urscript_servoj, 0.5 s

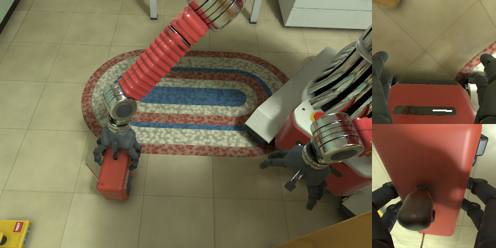R joints 66 26 -37 29 59 -40 -147, 682 -419 99, 30 8 -95, -64 75 -14, 74, tips 18 -47 146, 18 43 146, -18 43 146, -18 -46 146. L joints 26 -6 -40 99 -9 -98 128, 398 -17 206, 0 0 -100, 0 -100 0, 126, tips 18 74 147, 18 -74 147, -18 -74 147, -18 74 147. Torso joints 17. Camera 767 -46 865, -37 -36 -85, -73 69 2
servoj([1.1451, 0.4519, -0.6415, 0.5108, 1.0322, -0.7021, -2.5667]) # right
rq_move(105) # right
set_thumb([0.018, -0.047, 0.146]) # right
set_index([0.018, 0.043, 0.146]) # right
set_middle([-0.018, 0.043, 0.146]) # right
set_ring([-0.018, -0.046, 0.146]) # right
servoj([0.4614, -0.1076, -0.6904, 1.7220, -0.1586, -1.7114, 2.2331]) # left
rq_move(0) # left
set_thumb([0.018, 0.074, 0.147]) # left
set_index([0.018, -0.074, 0.147]) # left
set_middle([-0.018, -0.074, 0.147]) # left
set_ring([-0.018, 0.074, 0.147]) # left
set_torso([0.017])

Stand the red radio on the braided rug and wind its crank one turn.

servoj([1.0585, 0.5918, -0.6605, 0.8661, 0.9341, -0.8188, -2.3175]) # right
rq_move(134) # right
set_thumb([0.018, -0.009, 0.137]) # right
set_index([0.018, -0.012, 0.125]) # right
set_middle([-0.018, -0.011, 0.125]) # right
set_ring([-0.018, 0.007, 0.129]) # right
servoj([0.4602, -0.1069, -0.6906, 1.7230, -0.1586, -1.7104, 2.2333]) # left
